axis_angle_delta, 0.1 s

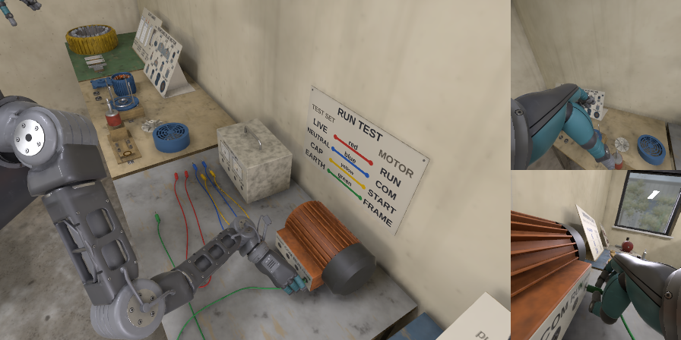R 160 -701 35, 8 -55 -83, -66 -65 37, 0, tips 17 36 105, 18 58 108, 6 45 62, -10 43 55. L 572 319 560, 20 -47 -86, -98 -2 -22, 96, tips 15 12 123, 21 -106 124, 4 -106 125, -13 -107 122. Base. Camera -310 -702 840, 73 20 -65, 26 -96 0

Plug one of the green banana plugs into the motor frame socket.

right position: 1.1 -0.6 0.3; rotation: 0.56 -0.09 -0.82 0.4; thumb: 0.5 2.0 -1.3; index: 0.5 -2.0 -1.4; middle: 0.0 0.0 0.1; ring: 0.0 0.0 0.0
left position: 0.2 -0.1 0.1; rotation: -0.49 -0.87 0.01 0.1
base: 0.0 0.0 0.0
